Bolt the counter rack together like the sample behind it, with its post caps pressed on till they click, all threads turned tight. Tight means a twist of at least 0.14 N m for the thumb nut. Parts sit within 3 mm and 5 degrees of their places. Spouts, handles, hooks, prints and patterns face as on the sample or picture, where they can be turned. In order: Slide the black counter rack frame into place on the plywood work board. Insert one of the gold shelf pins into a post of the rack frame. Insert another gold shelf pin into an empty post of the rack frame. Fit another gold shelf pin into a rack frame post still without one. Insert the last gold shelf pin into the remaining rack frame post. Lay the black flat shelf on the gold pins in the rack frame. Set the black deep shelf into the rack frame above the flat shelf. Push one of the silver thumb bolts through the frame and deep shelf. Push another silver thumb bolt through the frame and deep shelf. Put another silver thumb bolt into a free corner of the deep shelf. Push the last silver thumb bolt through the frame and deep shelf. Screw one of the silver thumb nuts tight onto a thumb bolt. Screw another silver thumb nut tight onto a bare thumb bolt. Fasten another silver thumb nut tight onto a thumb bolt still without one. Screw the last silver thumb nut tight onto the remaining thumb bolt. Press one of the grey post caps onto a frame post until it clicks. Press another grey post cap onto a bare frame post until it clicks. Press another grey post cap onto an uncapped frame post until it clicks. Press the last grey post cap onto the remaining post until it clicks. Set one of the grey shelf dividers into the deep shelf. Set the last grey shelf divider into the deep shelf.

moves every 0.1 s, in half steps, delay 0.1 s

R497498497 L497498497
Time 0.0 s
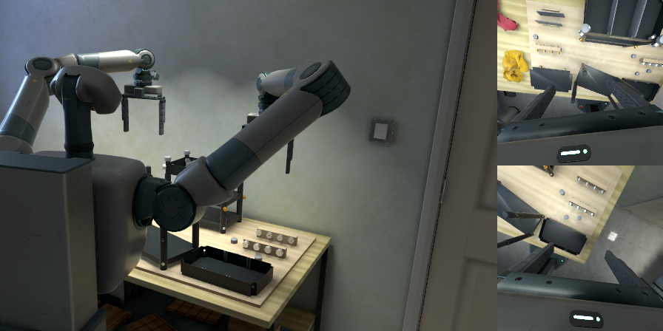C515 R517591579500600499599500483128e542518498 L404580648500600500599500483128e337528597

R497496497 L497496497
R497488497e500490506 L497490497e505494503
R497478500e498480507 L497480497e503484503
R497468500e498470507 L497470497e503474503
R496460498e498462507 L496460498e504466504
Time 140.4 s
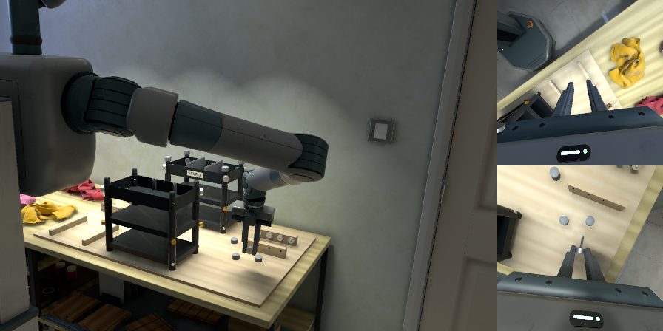C515 R506661576496598517598507481023e536558493 L325627634500600500436500577032e250570595

R373410442495466518500
R371410446498466518500
R371410449498466518500
R371408455499466520500
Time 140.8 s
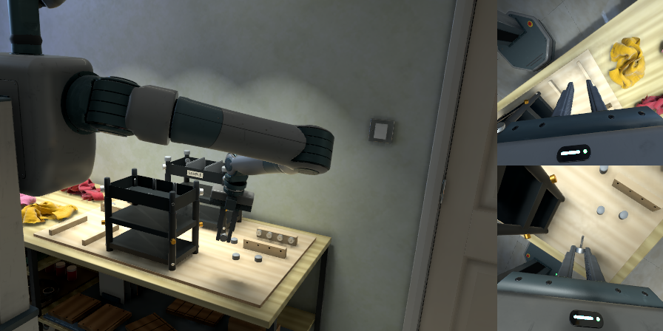C515 R484646566483598513599517501023e537552489 L325627635500600500436500577032e251570595

R369410459499464520500
R374418473499466520500e498484545
R387428488500468518500e494486556
R412446507501476516500e491494559
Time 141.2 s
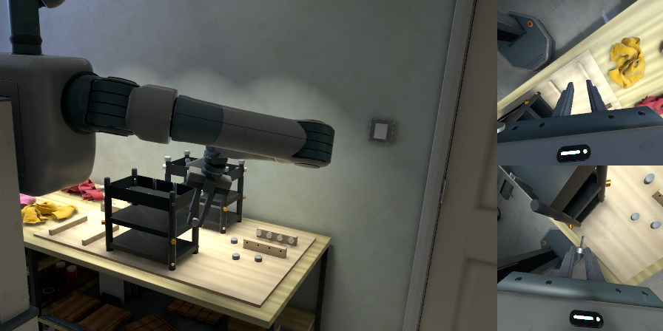C515 R462630559471595508594527521023e537549492 L325627634500600500436500577032e251570595

R438466521502482511500e490498555
R463484522
hold
hold
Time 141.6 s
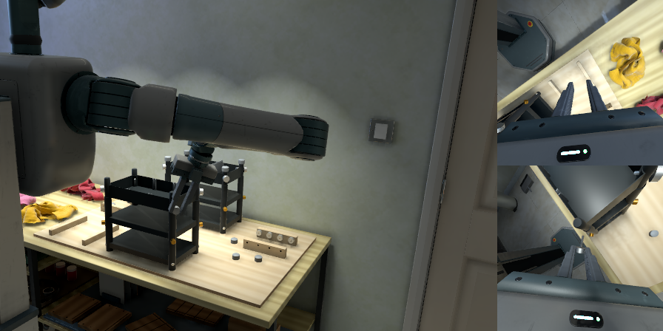C515 R449623561463593504588534532023e536548502 L325627635500600500436500577032e251570595

R500498497501500501500
R500498497
hold
hold
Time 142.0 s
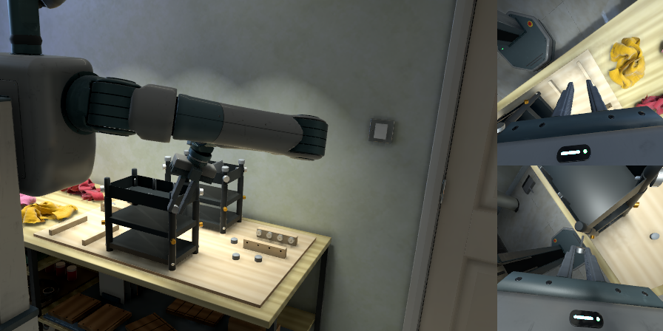C515 R448623562462593504588534533023e536548502 L325627635500600500436500577032e251570595

hold
hold
R502498496
hold
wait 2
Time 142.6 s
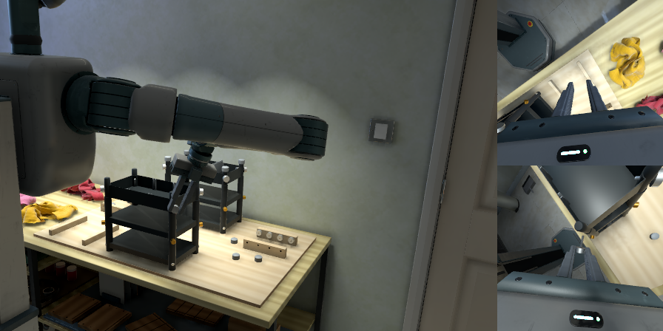C515 R448623562462592504588534533023e536548502 L325627635500600500436500577032e251570595

hold
R500500500500498500500
R500500500501496499500
R501500501503494500500
R501498501503494500500
R498498504
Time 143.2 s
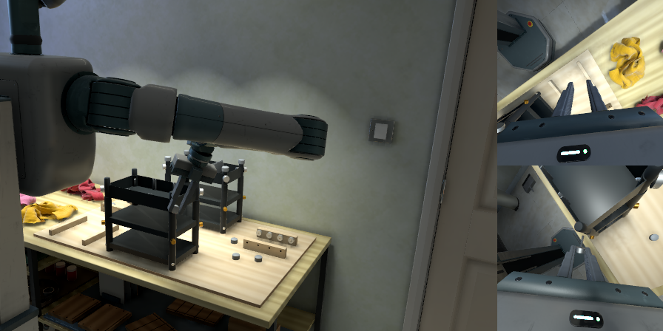C515 R449623562462593504587534535023e535548502 L325627635500600500436500577032e251570595

R497498505501498501500
R495498510
R497498511
R495498512
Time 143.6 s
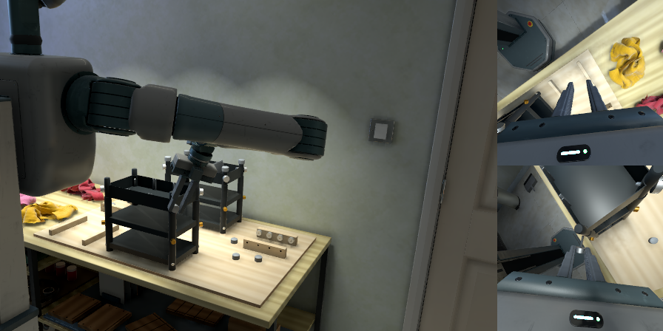C515 R448623563462592504587534536023e535548503 L325627635500600500436500577032e251570595

R497498511
R495498510
R495498510
R494498511
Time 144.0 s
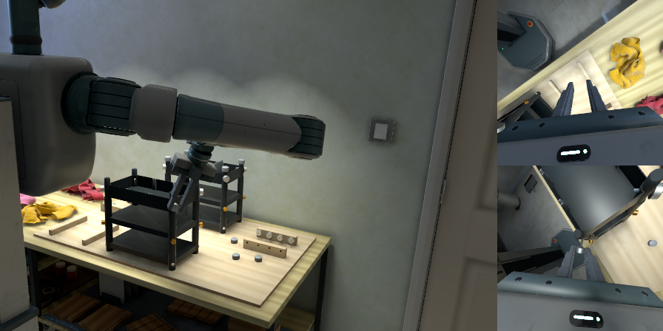C515 R447623566461592504586534537023e535549505 L325627635500600500436500577032e251570595

R495500512
R495500512
R497500511
R495498510
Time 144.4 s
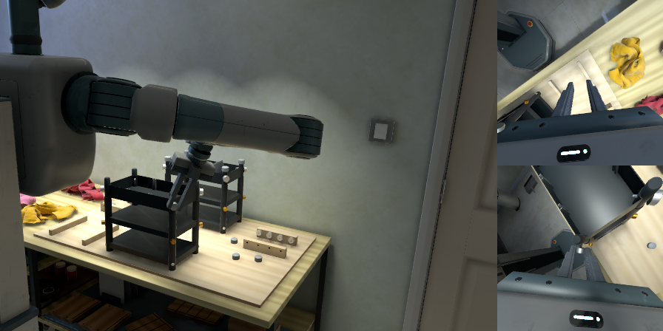C515 R446623568462592504587534536023e534549508 L325627635500600500436500577032e251570595

R497498508
hold
hold
hold
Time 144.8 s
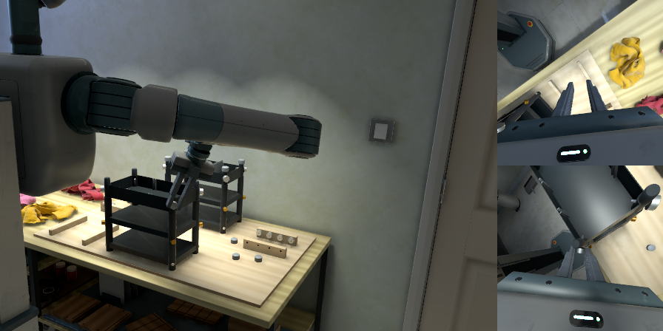C515 R446623570462592504587534536023e533549510 L325627635500600500436500577032e251570595

R500498497500500500511
hold
hold
hold
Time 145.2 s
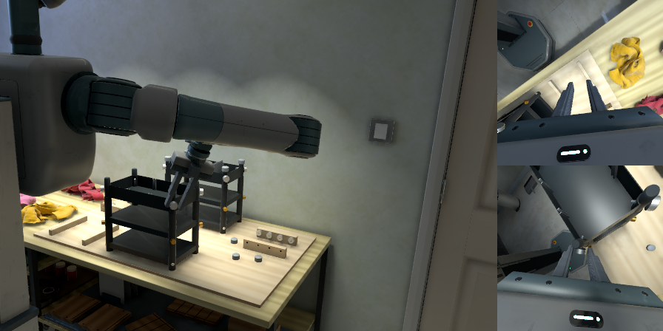C515 R446623570462592504587534536034e533549510 L325627635500600500436500577032e251570595

R500498497 L501498499500498500500
R506490489 L507496496500490500500e508496509
R514480482 L519492494497480500500e513494518
R526474482501504499500 L543480491494462500500e535502533
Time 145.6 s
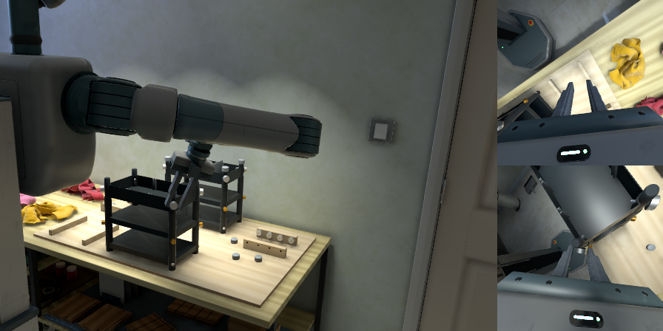C515 R446622570462592504587534536034e533549510 L326627635500600499433501574032e251570596

R539476487503510497500 L571468490489446499500e560508551
R562490506506518497500 L600460491487436501500e584502570
R584508527507526496500 L619456495486432502500e600488582
R603530552509534495500 L633452496487430504500e611468588
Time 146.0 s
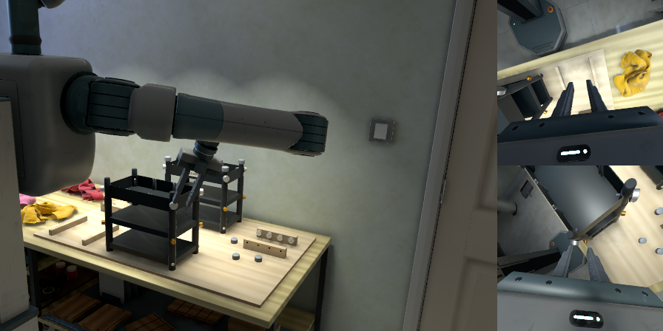C515 R454619569463593509589532531034e536546503 L339622634501600493413505549032e259570604

R615548568512538495500 L642450499486428505500e619458587
R618560580513540496500 L646450501486428505500e627452582
R617566586513538496500 L649452501485428508500e635456572
R614566588513536496500 L651454501485428508500e643456563
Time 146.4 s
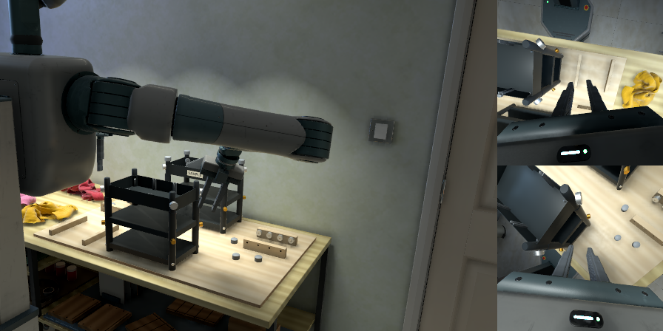C515 R474628582469592522595529512034e537548495 L364614635503599485400504507032e279564619

R613568590514536498497 L653458503485428511500
R610570589514536498500 L654462501485430511500e652476538
R608570591516536499500 L656464500484430512504e650468529
R606572591514536501500 L655468496485430513500e650462521
